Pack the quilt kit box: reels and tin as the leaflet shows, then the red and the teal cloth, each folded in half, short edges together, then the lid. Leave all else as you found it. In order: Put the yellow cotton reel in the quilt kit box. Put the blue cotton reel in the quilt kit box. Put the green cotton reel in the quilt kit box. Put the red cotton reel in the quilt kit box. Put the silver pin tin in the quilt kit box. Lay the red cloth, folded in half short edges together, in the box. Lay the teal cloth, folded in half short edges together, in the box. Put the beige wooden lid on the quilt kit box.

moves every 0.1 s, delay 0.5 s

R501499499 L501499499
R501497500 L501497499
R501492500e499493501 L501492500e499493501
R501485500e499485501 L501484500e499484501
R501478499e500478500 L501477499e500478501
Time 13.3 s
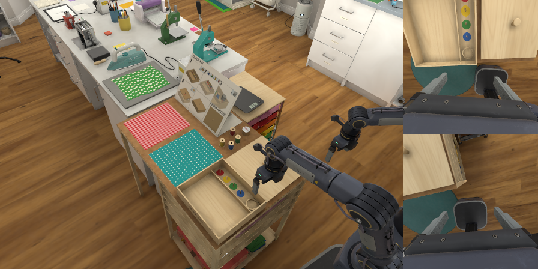C548 R650748444500600500586500551110e722666426 L564739399500600500586500551110e608662337

R501472499e500477499 L501472499e501477500
R501471499e501477499 L501471500e500477500
R501475499e500478500 L502475500e500479500
R501478500e500479501 L501478499e500479501
R501479500e499479501 L501478499e500479501
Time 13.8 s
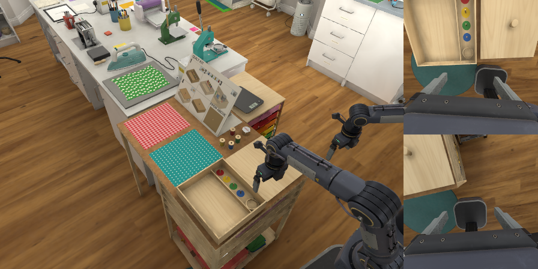C548 R650743445500600500586500551110e722660426 L564733399500600500586500551110e608657337

R501480499e499479501 L501479500e499479501
R501478499e499478500 L501477500e499478501
R501478499e500478500 L501478499e499479501
R501477500e500478501 L501477499e500478501
R502481499e499479502 L502482499e499479501
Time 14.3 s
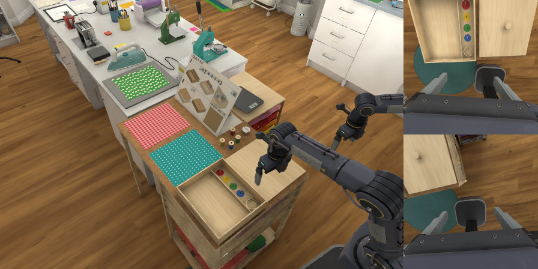C548 R649730445500600500586500551110e722649426 L564721399500600500586500551110e608645337

R501487499e498483502 L501487500e499482502
hold
R501499500
hold
hold
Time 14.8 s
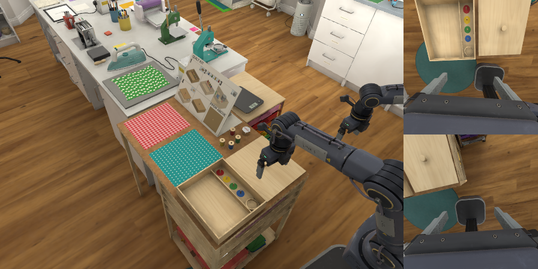C548 R649719445500600500586500551110e722637426 L564710399500600500586500551110e608634337

hold
B500501500
B500504500
B501509500
B502515500
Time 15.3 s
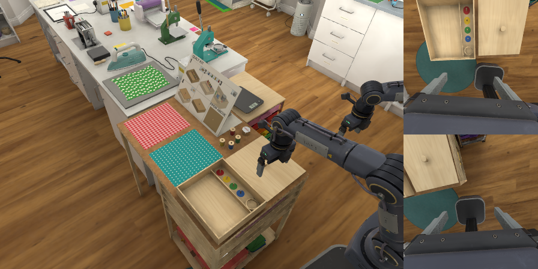C548 R650718444500600500586500551110e722635426 L564709399500600500586500551110e608632337

B503521500
L500500499 B503527500
R497501500 B503534502
B503542503
B504546500
B507550497
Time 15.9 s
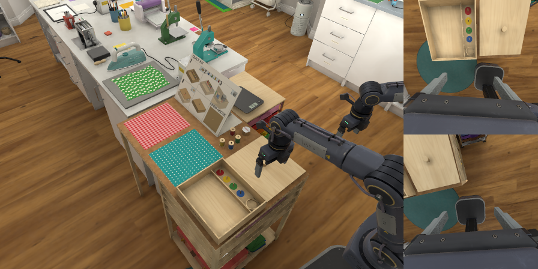C548 R646718443500600500586500551110e717635424 L560708398500600500586500551110e603632336

B507552498
B506555499
B506559499
B507562500
B508566499
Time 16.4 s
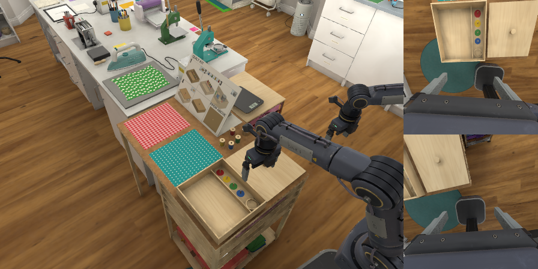C548 R629718437500600499586501551110e694636415 L543708391500600499586501551110e583633327

B508568499
B508573499
B508575500
B509577500
B509578500
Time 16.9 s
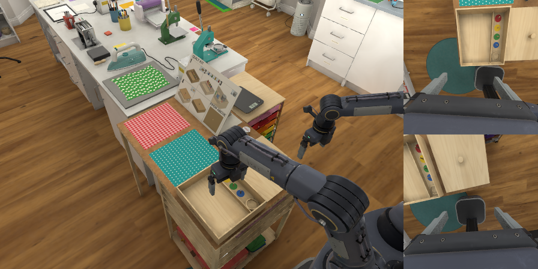C548 R601718423500600500586500551110e666636402 L515708377500600500586500551110e554633314

B508581501
B508583499
B509579499
B509575499
B509573500
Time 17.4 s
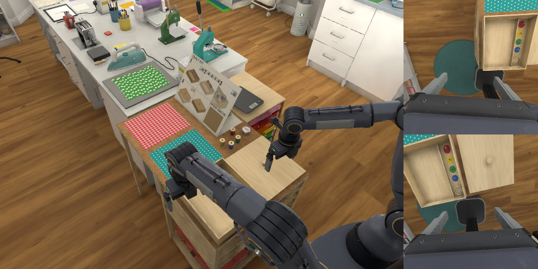C548 R565717406501600501586499550110e632636387 L479708361501600500586499550110e520632299

B508573499
B508573500
B508571500
B508567500
B507564499
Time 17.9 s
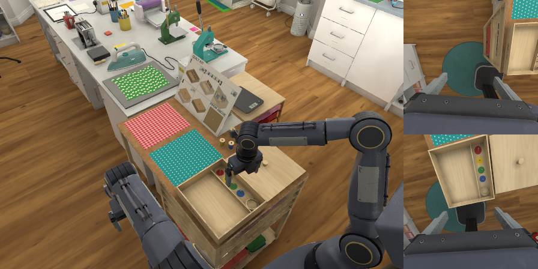C548 R529717391500600500586500550110e598636371 L443708346500600500587500550110e483632282

B506560499
B506559499
B506553500
B506549500
B505544500
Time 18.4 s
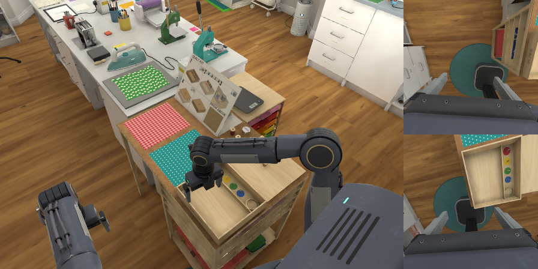C548 R495717376500600500586500550110e565636356 L409708331500600500587500550110e450632268

B505540500
B504534500
B503528500
B502522500
B502517500
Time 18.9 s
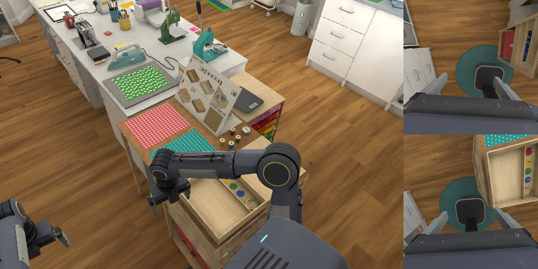C548 R470717365500600500587500550110e540636345 L384708320500600500587500550110e426632257

B501512500
hold
hold
hold
hold
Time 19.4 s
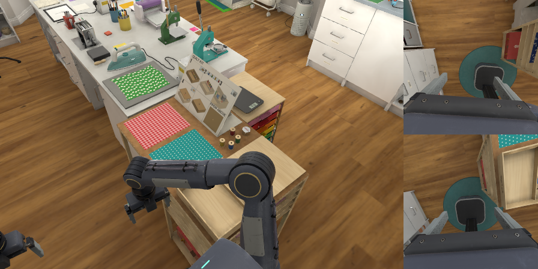C548 R456717359500600500587500550110e528635339 L370708314500600500587500550110e413632251

hold
hold
hold
hold
B501500499
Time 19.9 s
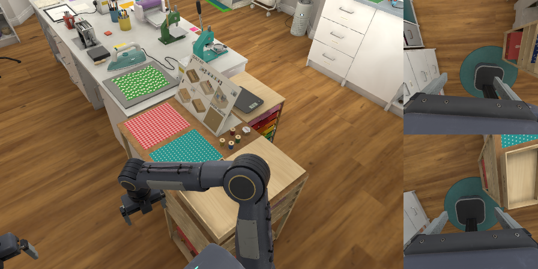C548 R454717358500600500587500550110e526636339 L368708313500600500587500550110e412632251

B504502497
B510506494
B516509491
B523512486
B529515482
B535519479
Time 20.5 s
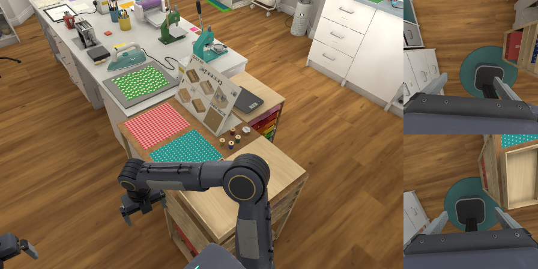C548 R454717358500600500587500550110e526636339 L368708313500600500587500550110e411632252

B539521477
B545523473
B549525470
B553527467
B559530464
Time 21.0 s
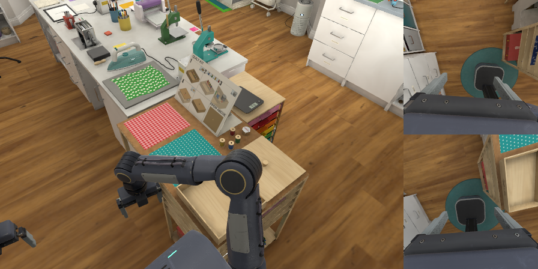C548 R449717367500600500589500546110e518636345 L360708326500600500589500546110e399632264

B560530464
B565533461
B566533460
B567534459
B568534459
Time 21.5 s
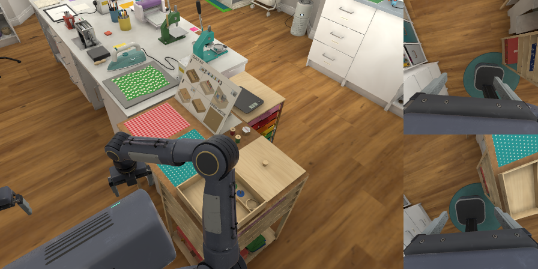C548 R437717387500600500593500536110e504636359 L345708356500600500593500536110e377632291

B570535458
B570535458
B568534459
B566533460
B565532461
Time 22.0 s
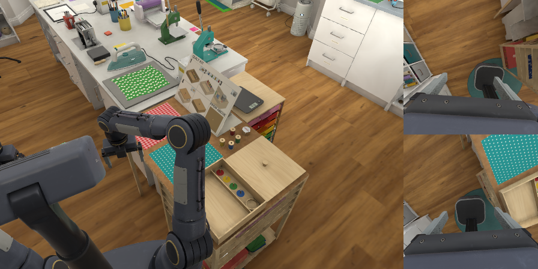C548 R426717416500600500597500523110e488635379 L330708398500600500597500523110e352632330

B561530463
B560531464
B556530467
B551526468
B546522470
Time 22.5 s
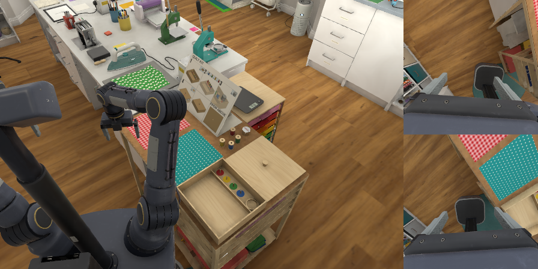C548 R419717448500600500600500508110e478634399 L322708444500600500600500508110e334630369

B541521474
B536519478
B531517481
B525513485
B519510489
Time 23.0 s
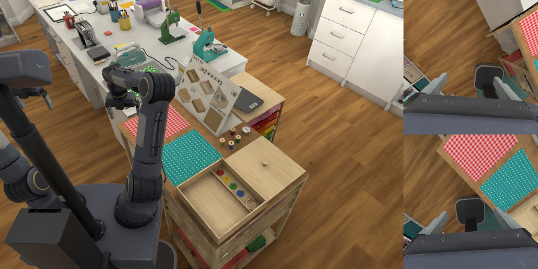C548 R416718477500600499600500496110e468634419 L319709485500600499600500496110e322631407

B513507493
hold
hold
hold
hold
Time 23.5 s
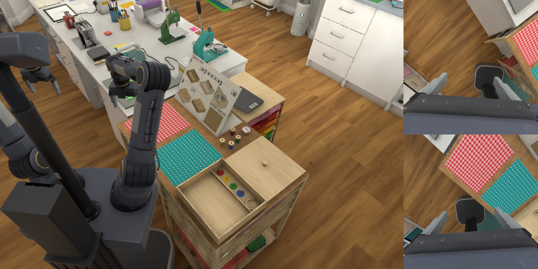C548 R415718492500600500599500489110e465634430 L319709507500600500599500489110e318631427

hold
hold
hold
hold
R514506498500499500460 L501501498
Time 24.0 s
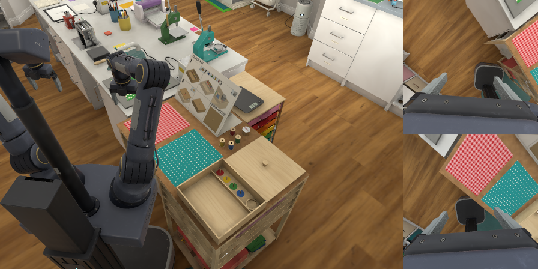C548 R415717493500600500599500488110e464634431 L319708509500600500599500488110e318631429

R528512498500497500460 L501501498
R542517498500496500460
R549520498500495500500
R553521498500495500460
R553521499501494500460
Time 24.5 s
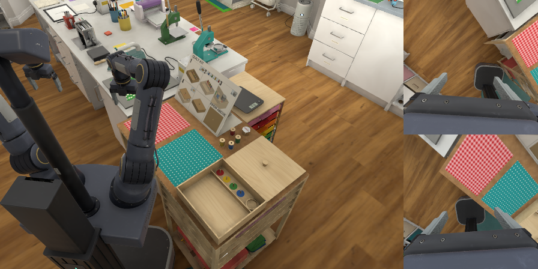C548 R417718494500600500599500489110e464634431 L319709509500600500599500488110e318631429

R552521498501494500500
R552521498500495500500
R552521498500495500500
R552521498500494500500
R551520498500494500500
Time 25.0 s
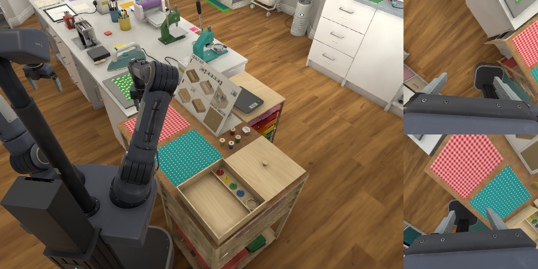C548 R440728494500600500600500498070e473635426 L319709509500600500599500488110e318631429

R552521499500495500500
R552521499500495500500
R551521498500495500500
R551521498501495500500e518519513
R552521498501494500500e520521513
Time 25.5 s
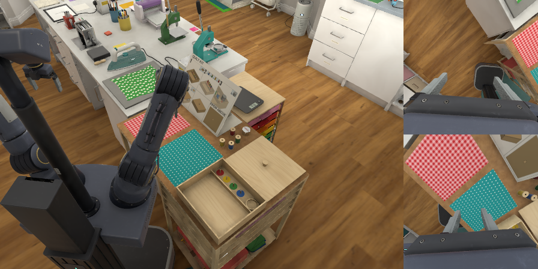C548 R466738493500600500600500508048e481637425 L319709509500600500599500488110e317631429

R552521498500494500500
R551521498500495499500
R551523498500495499500
R550524498501495500500
R547528498501495500500
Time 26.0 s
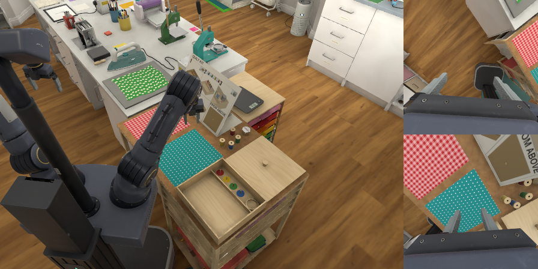C548 R492748493500600500599500517048e491644426 L319709509500600500599500488110e317631429

R542532498500495500500
R530534499500495500500
R519532499
R508520499
R503508499
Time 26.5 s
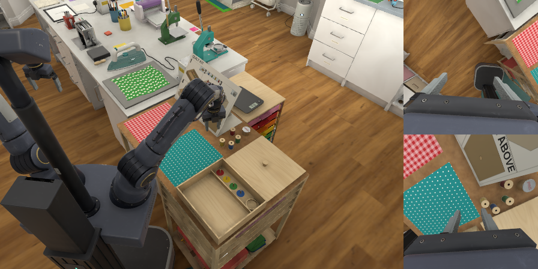C548 R517760493500600500597500526048e501656429 L319709509500600500599500488110e317631429

hold
hold
R501501499500499500500
hold
R500505499
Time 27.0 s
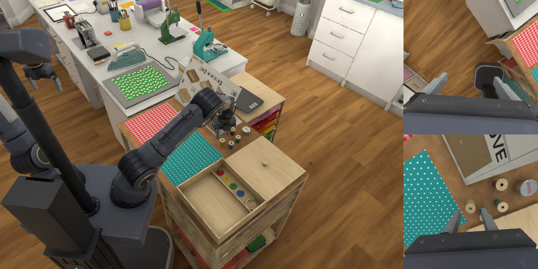C548 R526772493500600500595500530048e507665432 L319709509500600500599500488110e317631429

R500512498
R500519498
R501522498
R501521499
R501520499
R501515498
